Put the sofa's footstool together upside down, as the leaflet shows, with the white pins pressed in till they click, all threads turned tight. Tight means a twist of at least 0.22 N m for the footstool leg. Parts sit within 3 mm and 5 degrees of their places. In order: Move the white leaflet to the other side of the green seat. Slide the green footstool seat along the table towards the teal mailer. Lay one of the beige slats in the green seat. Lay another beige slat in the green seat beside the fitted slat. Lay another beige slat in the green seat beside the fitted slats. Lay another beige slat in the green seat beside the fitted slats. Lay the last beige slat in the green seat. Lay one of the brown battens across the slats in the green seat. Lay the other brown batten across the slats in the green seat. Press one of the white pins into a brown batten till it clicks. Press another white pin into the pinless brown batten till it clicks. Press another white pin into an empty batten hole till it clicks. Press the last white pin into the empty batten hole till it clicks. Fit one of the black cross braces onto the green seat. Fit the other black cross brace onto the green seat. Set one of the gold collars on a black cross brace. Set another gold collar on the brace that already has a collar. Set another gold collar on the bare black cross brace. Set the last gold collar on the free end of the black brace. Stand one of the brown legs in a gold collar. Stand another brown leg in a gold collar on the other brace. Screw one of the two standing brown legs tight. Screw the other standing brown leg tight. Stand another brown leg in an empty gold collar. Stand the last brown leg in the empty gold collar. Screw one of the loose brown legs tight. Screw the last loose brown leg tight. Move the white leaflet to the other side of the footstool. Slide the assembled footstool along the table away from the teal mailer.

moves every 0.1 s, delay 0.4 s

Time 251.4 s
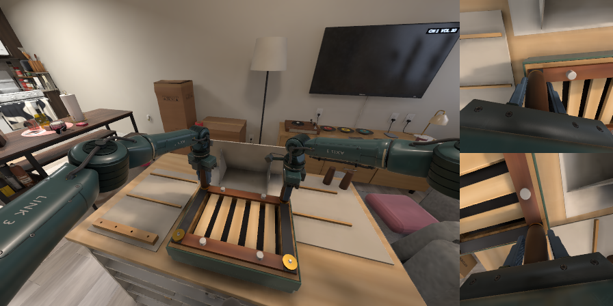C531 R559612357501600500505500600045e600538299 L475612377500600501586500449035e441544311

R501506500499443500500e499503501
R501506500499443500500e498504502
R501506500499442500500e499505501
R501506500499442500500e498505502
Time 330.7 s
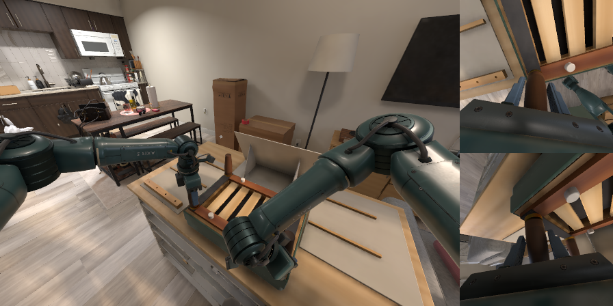C531 R542610305559576529456500590046e571531308 L469611350499600500545500410045e414537303

R500486500
R500471500e504471494
R500458500498499502500e509457487
R499453500496498505500e520459483
R499460500494496509500
R500471501492495512510
R500482501491494514500
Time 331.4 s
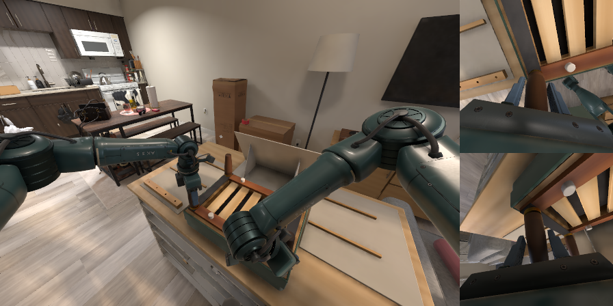C531 R542605305559576529456500590046e572525307 L469611350499600500544500410045e414537303

R499488500490494515500
R499491500490494514500
R499491500491494514500
R498491499491494514500
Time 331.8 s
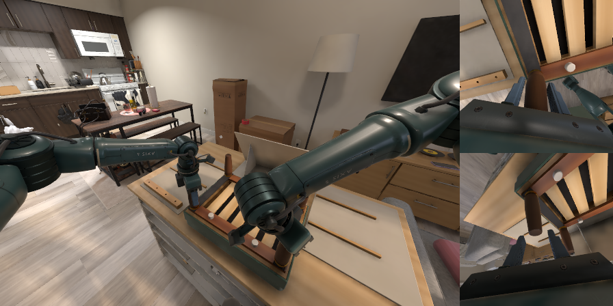C531 R542588305548584525451502587050e584513300 L469611350499600500544500410045e414537303

R498491499490494514500
R499493499490494514500
R499497500491495514500
R499508500494496509500
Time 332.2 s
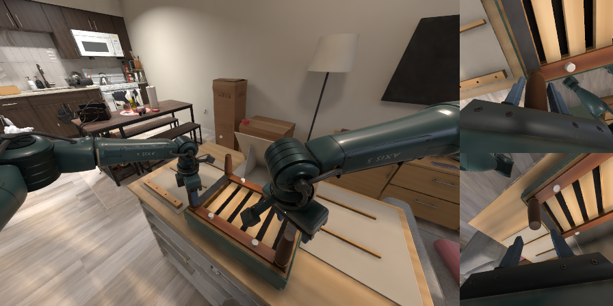C531 R541584305526595515443503582056e600516293 L469611350499600500544500410045e414537303

R500518500497498504500e506510498
R500515499
R500506500
R500501500500500500500
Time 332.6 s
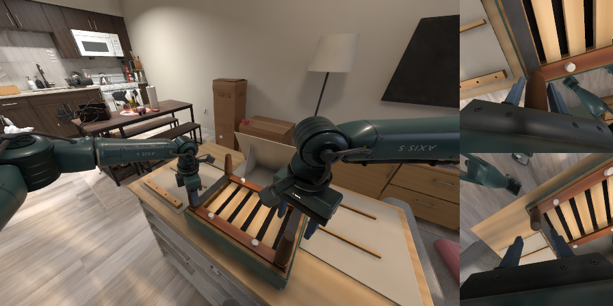C531 R540581304505600503436501577056e611521287 L469611350499600500544500410045e414537303

hold
hold
R499509499499500501500
R499520498
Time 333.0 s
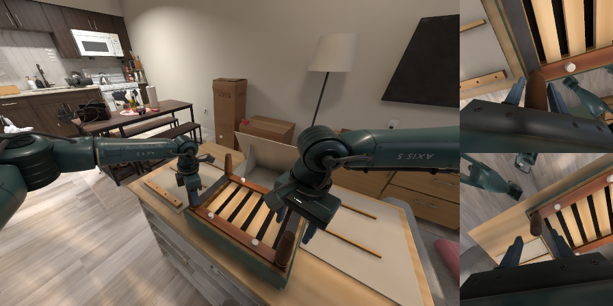C531 R540586304501600500434501575056e612524286 L469610350499600500544500410045e414537303

R499532499
R500538500
R500540500
R500538500500500500489e498515506
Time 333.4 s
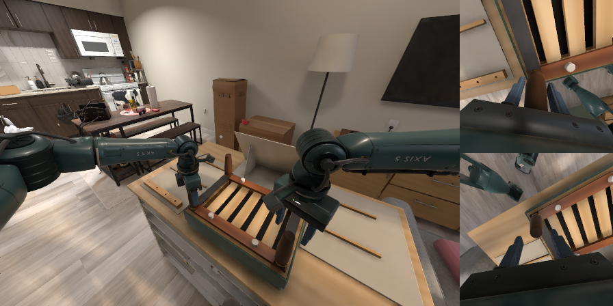C531 R540588304500600499434501575056e612525287 L469610350499600500544500410045e414537303

R499529500
R499519500 L500500500
R500509500
hold
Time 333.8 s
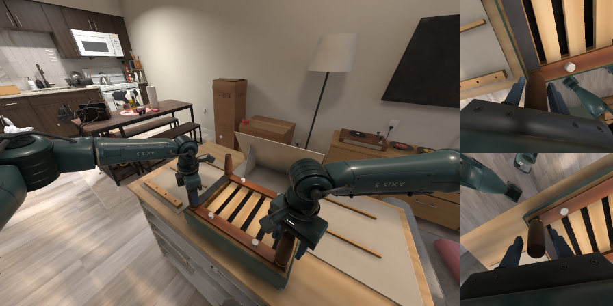C531 R540606304501600499434501575053e611534290 L469610350499600500544500410045e414537303

R500500500
hold
hold
hold
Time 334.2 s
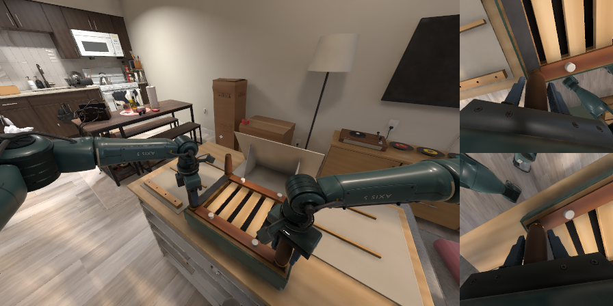C531 R540611304501600499434501575045e611536291 L469611350499600500545500410045e414537303

R500500500500523500485 L500500500500517500485
R500500500500547500500 L500500500500534500500e500500500
R500500500500557500500 L500500500500542500500
R500500500500557500500e499500500 L500500500499542500500
R500500500499558499500 L500500500499542500500
R500500500499558499500 L500500500500542500500
R500500500499558500500 L500500500500542500500
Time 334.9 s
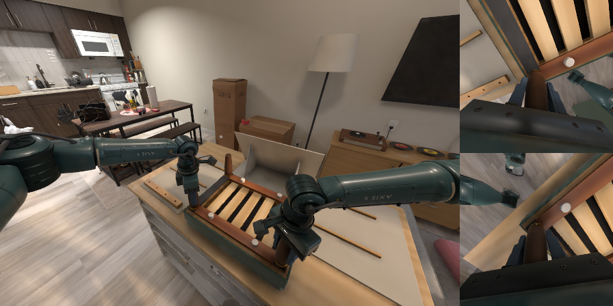C531 R540611304500600499461501592037e611537291 L469611350499600500522500403036e414537303

R500500500499558500500e501501499 L500500500499542500500
R500500500499558500500 L500500500499542500500
R500500500499557500500 L500500500499542500500e502499501
R500500500499557500500 L501500501499542500500
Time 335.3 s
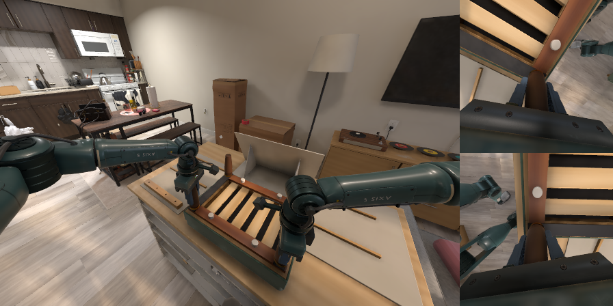C531 R540612304500600499552500586036e611538291 L469611350499600500455500411035e414539303

R500500500499558499500e499500501 L501500501500542500500
R500500500499558499500 L501500501500542500500
R500500500499558499500 L501500501500542500500
R500500500499558499500 L501500501500542500500
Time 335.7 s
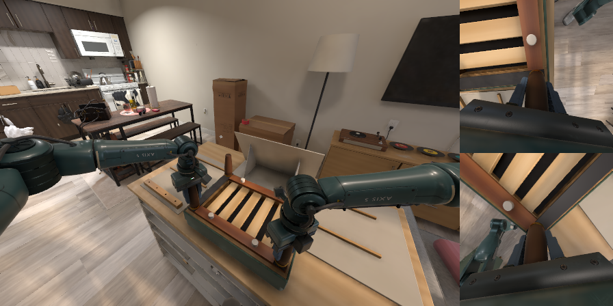C531 R540612304500600499598500519036e612539290 L469611350499600500412499452035e413539303

R500500500499557499500e498501501 L501500501500542500500
R500500500499557499500 L501500501500542500500
R500500500499554499500 L501500501500539500500
R500500500499535499500 L502500501500525500500
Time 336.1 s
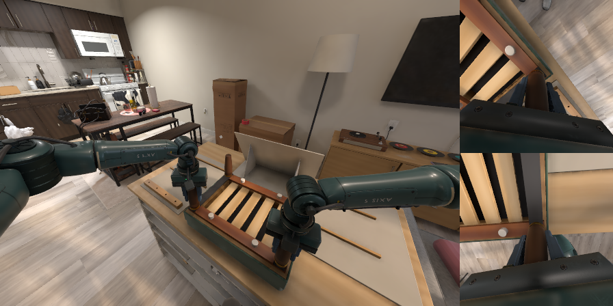C531 R540612304500600499586500448036e612540290 L469611350499600500400499504035e413540303

L502500501500510499500
R500500500499502500500
hold
R500500500499497500510 L502500501500496499510
